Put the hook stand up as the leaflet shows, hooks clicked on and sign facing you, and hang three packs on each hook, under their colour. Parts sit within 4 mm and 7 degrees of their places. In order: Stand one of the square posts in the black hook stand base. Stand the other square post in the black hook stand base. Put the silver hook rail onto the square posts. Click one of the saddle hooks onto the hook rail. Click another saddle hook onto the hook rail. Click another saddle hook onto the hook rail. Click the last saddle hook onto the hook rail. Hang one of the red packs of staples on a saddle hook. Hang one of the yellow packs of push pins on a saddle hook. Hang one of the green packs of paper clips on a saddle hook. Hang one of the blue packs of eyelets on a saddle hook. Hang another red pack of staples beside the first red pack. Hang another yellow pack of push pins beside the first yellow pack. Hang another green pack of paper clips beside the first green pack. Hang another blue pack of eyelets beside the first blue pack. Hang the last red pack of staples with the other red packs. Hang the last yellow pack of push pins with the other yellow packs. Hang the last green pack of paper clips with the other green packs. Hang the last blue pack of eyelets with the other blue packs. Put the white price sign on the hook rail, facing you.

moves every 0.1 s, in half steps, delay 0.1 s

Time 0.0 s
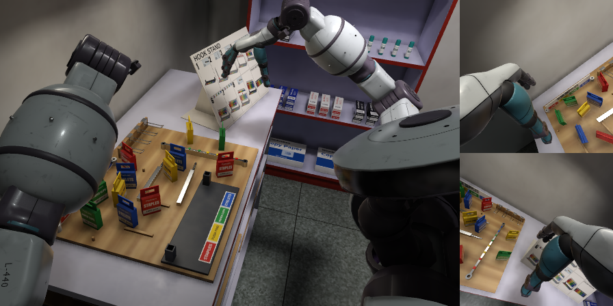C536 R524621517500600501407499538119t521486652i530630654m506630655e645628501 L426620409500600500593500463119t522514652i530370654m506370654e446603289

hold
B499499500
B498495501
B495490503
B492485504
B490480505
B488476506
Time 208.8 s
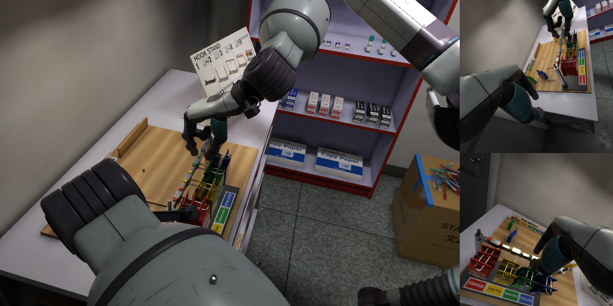C536 R494626425492600497406494534005t521540653i524576655m509555590e578538513 L466624346500600500535500406011t521464653i523419655m509446593e552574240

R479494622500488500500m500499502e579526575
R480496626500488500500e579524569
R482498623500488502500e573546568
R482500623502488502500e569564567
R481506621502488500500e563558556
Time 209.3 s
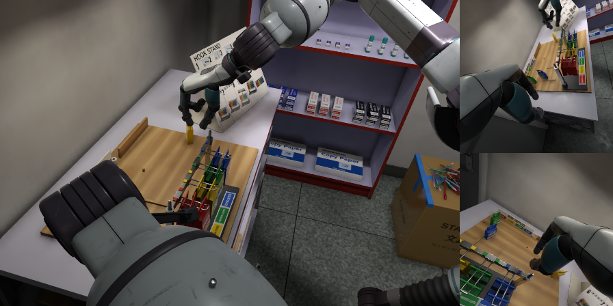C536 R489624455493600498403493523004t521540653i524576655m509554593e597545531 L466624345500600500535500406011t521464653i523419655m509446593e552574240

R481514619500488500500e558540542
R480520615500488500500e551532534
R484534613500488500500e546534530
R483546609502490500500e533540525
R485558606502490502500e528540521
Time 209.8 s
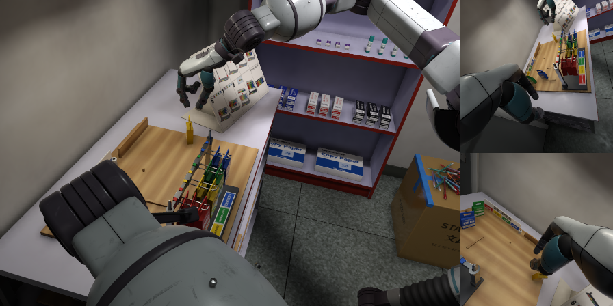C536 R485627482494600498401494514004t521540653i524576655m509554593e611556542 L466624345500600500535500406011t521464653i523419655m509446593e552574240

R484564602502488502500e521536516
R484566602500488502500e517532513
R485566596500490500500
R489566573500492500500
R494564544
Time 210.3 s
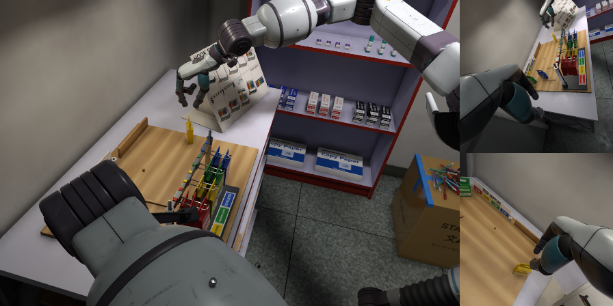C536 R480644511494600498400494502004t521540653i524576655m509554593e616565546 L466624345500600500535500406011t521464653i523419655m509446593e552574240

R497540519502498502500
R499516506
hold
hold
hold
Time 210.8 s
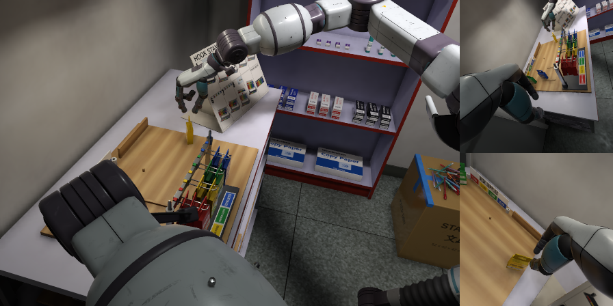C536 R479653517494600499400494500004t521540653i524576655m509554593e615570547 L466624345500600500535500406011t521464653i523419655m509446593e552574240

R498512498t500504500i500498500
R498522498500498500500t500505500i500496500
R497530496t500505500e487506496
R498528498t500505500i501496500
R497518496t500504500i501496500
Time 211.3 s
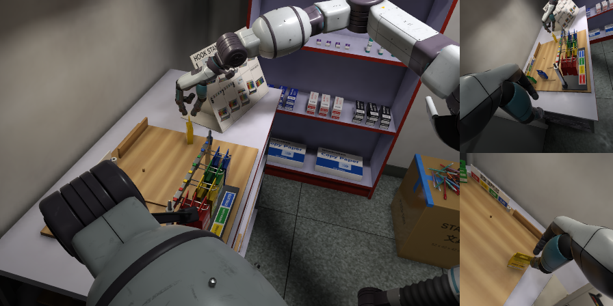C536 R479656516494600499400494499000t521544653i524573655m509554593e614571546 L466624345500600500535500406011t521464653i523419655m509446593e552574240

Rt500504500i501496500
Rt500505500i500496500
Ri500496500
Rt500502499i500498499m500500499
Rt501505498i501495498m500500497
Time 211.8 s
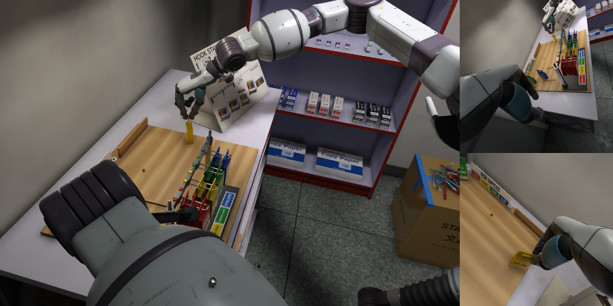C536 R479658516494600499400494499000t521549654i525569655m509554593e613571546 L466624345500600500535500406011t521464653i523419655m509446593e552574240

Rt501509496i502492496m500499496
Rm500499496
Ri501491497m500500496
R500486500m500500496
R502464498m500500496
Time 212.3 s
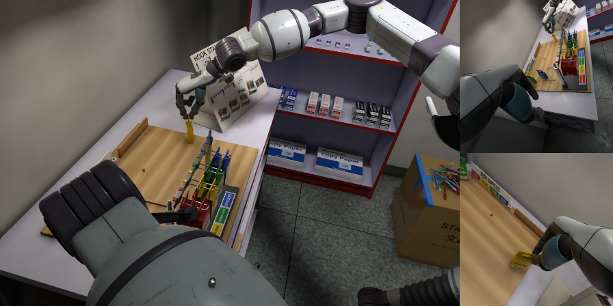C536 R479658516494600499400494499000t522550653i525568654m509553588e613571546 L466624345500600500535500406011t521464653i523419655m509446593e552574240

R505436485500502500500m500500496
R512418465498504500500e514466499
R515404449498508500500m500500496e514458498
R520400440500510500500e513454496
R519396438500510500500e511454494
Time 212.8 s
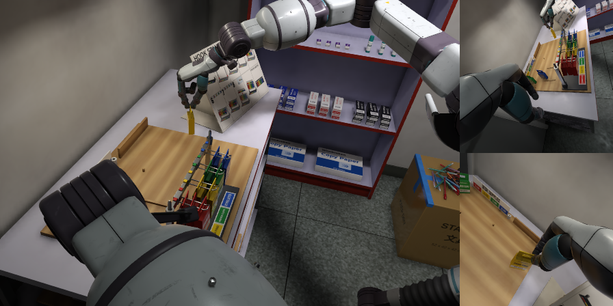C536 R481643510493600498400493502000t521550653i525567654m509554583e617565546 L466624345500600500535500406011t521464653i523419655m509446593e552575240

R521398437500510498500m500501498e509454492
R519396438498510500500e504454489
R520396433498512500500e500458488
R522404431498510500500m500501499e494476491
R523412425500510498500e488478490
